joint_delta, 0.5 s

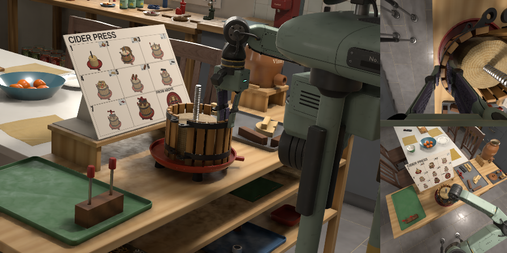R joints 80 105 -67 121 -65 101 -56, 582 -100 168, 0 0 -100, 98 21 0, 14. Torso joints 586. Base. Camera -509 1033 657, 70 -64 -31, -65 -75 8

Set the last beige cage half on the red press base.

R465505482464487496496486
